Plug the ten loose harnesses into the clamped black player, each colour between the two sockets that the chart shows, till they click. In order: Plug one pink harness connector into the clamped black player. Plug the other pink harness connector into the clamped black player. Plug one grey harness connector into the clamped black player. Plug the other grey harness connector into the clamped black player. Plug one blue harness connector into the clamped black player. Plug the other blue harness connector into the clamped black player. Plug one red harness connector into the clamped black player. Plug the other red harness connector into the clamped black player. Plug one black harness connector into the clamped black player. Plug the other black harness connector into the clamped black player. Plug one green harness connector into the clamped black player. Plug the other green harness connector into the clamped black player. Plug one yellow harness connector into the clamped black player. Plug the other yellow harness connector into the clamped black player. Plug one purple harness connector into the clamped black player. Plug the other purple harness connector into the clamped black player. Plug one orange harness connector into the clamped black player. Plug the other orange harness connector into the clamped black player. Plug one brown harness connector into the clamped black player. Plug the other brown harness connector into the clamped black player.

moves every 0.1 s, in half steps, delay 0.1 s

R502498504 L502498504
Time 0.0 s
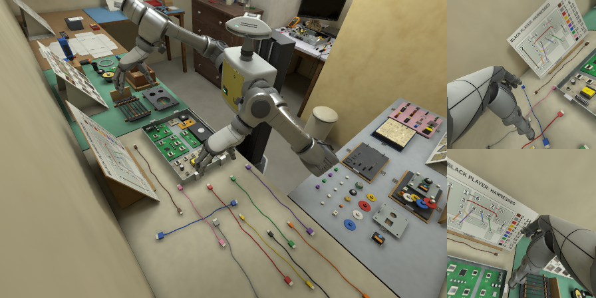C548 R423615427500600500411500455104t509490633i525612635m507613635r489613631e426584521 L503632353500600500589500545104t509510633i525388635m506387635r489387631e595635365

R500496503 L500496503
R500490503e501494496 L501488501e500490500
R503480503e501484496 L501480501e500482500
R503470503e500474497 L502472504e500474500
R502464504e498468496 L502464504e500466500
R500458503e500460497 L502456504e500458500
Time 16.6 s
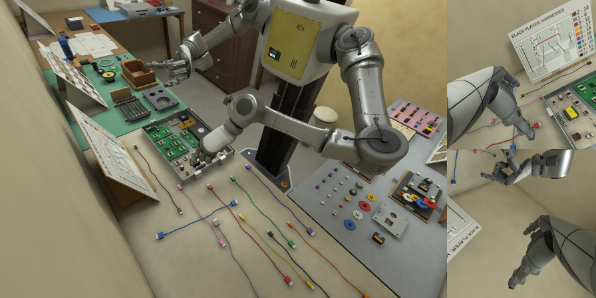C548 R454588397420510440560496420074t509490633i517612634m506547580r489544571e464622522 L495640366487598516578500563073t509510633i517389635m506453580r489457572e602589334

R521646598537528433500e538536554
R531622591534526445500e533526544
R535600581532520453500e529520537
R533574568525516463500
R528552553519512474500
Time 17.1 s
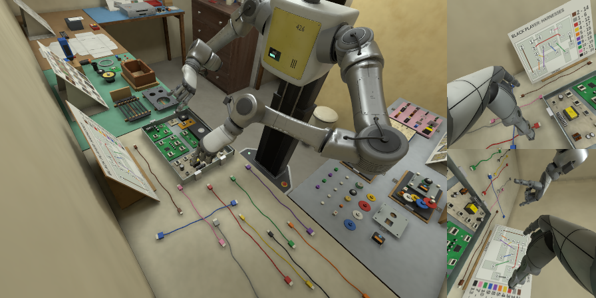C548 R461629425435570472535496406074t509490633i517612634m506547580r489544571e476632539 L495640366487598516578500563073t509510633i517389635m506453580r489457572e602589334

R520532534513508482500
R511514518508504491500
hold
hold
hold
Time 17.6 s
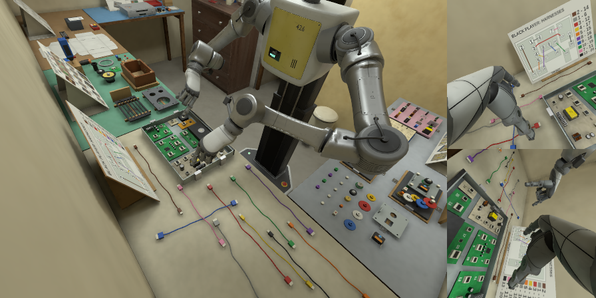C548 R464636431441579481530500405074t509490633i517612634m506547580r489544571e477633541 L495640366487598516578500563073t509510633i517389635m506453580r489457572e602589334

hold
hold
R504498501
hold
R503498503
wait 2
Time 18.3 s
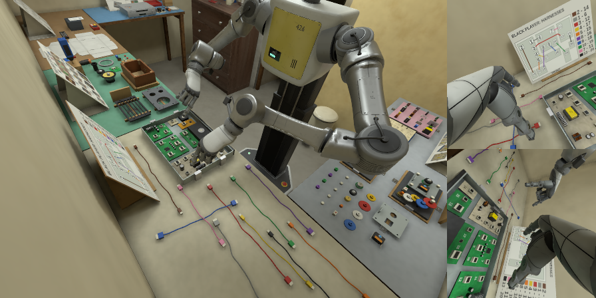C548 R464635431441579482530500405074t509490633i517612634m506547580r489544571e477633540 L495640366487598516578500563073t509510633i517389635m506453580r489457572e602589334

R501498501
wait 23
R503498500t501502501i500498501 L500500500t500498501i499501500
R505500491500492500500t501506501i500491502 L493514493509500502500t501494501i500504501
R509504481499484501500t502509501i500487502 L484532482516498506500t502491501i500506501
R513508471497476503500t502510500i500487500 L473548473525498512500t502490500i500507499
R515508463497470503500i500490500 L467558467530496514500i500504499
R518508460497466503500i500491499 L466564463533496514500i500503498
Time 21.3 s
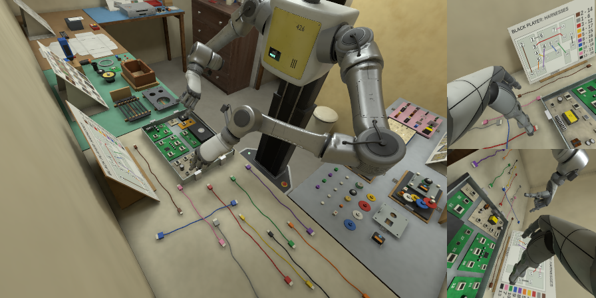C548 R466636427443578475540500408058t510499635i517599636m506547580r489544571e475632540 L491646363483595526577496563059t510501635i516399637m506453580r489457572e604593335

R517510458497464503500t500502499i499490500e480482487 L463568463535496515500t501498499i500505499e496540516
R517510458496464502500t501505500i500490500 L463574463535496515500t501495500i500508500e489540517
R517510458496466502500t502509500i500490500 L467578467533496517500t502491500i500510500e482540519
R517510461497466503500t502510500i500489500 L476578473529494516500t502490500i500510500
R515508463497466503500t502511500i500495500 L481572480525496512500t502489500i500510500
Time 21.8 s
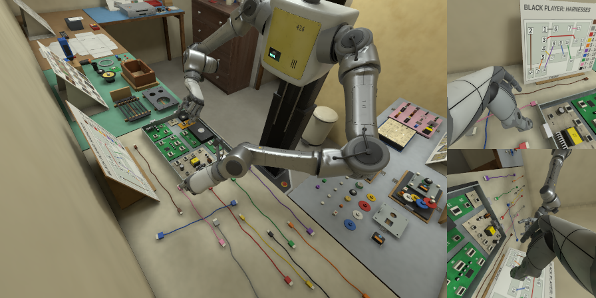C548 R470639415451576457566500425041t512507634i516583635m506547580r489544571e469627536 L481665354471580553577486563045t512493634i516410636m506453580r489457572e603603339

R513506468499472501500t502510500i500495500 L488558489515496508500t502489500i500510500
R509504476497478500500t502509500 L494538495507496507500t502491500i500511500
R508502488499486499500t502508500 L501522499503498503500t501493500i499505500
R506500497t500501500i500495499 Lt501493500i499505500
Rt501513497i502482495m500500498r500500498 Lt499500500i500505499
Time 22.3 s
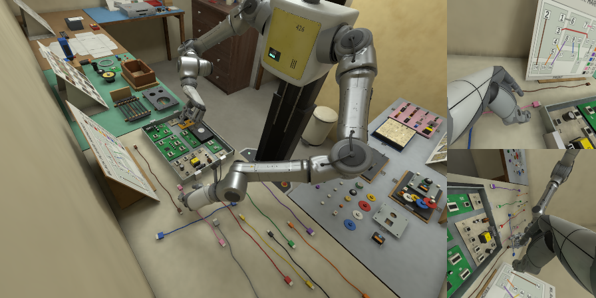C548 R473641407461574446581500441022t514523634i517576635m506547580r489544571e464621531 L478679351465570563576482562022t514477634i516425636m506453580r489457572e598608342

Rt500501500i499500500m500500501r500499500 L500498503t501487497i503520495m500500498r500499498
Rt500501500i500502501m500500501 Lt500499500i500501500m500500501r500499500
Ri499510502r500500501 Lt500498501m500500501
Rt500500501 L500498506t500493499i500502499m500500499r500500499
L492504515500498500500t500500501i499497500m501500500r500501500
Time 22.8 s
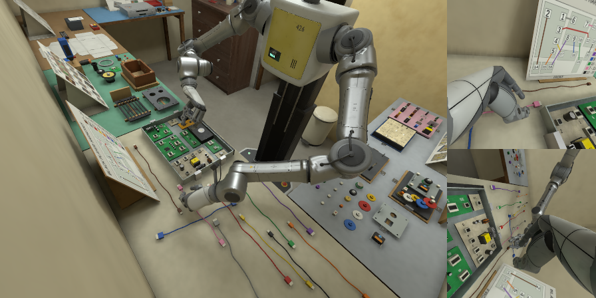C548 R474642406461575446581500442017t515527634i517573635m507547580r489543571e463620531 L477679351465570562576483562013t515471634i517430635m507453580r489456571e598609342

L481512526500496500500i499496501m500500501
L472520534500494500500m500500501r500500501
L469522537499494499500
L473524535
R501498501 L480522525499496501500
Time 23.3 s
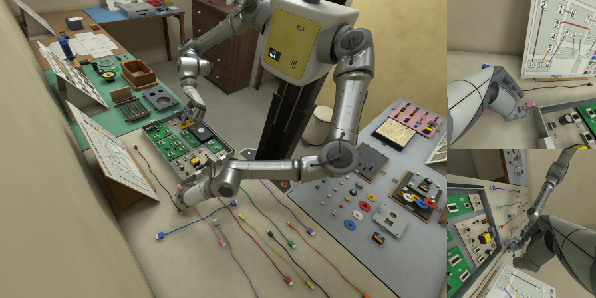C548 R474641407461575446581500442018t515527634i517575635m507547580r489543571e463620531 L472683357463570561574482565014t515471635i516428636m507453580r489457571e594616348

L489520515
L498518509
L496516510
L496512510
L496506510t501496500i500502500
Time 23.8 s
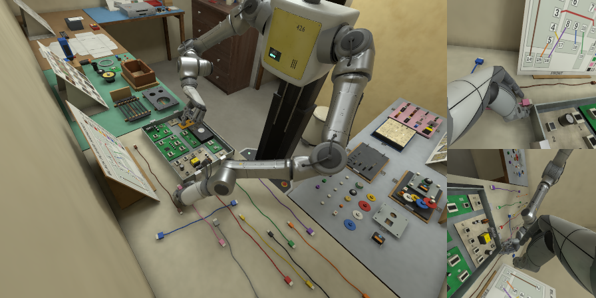C548 R474641406461575446581500442018t515527634i517575635m507547580r489543571e463620531 L469688360462570560573483566015t515471635i516428636m507453580r489456571e591621352

Lt501493500i500505500
hold
Lt501492499i500505500
Lt501491499i500505500
Li500505500
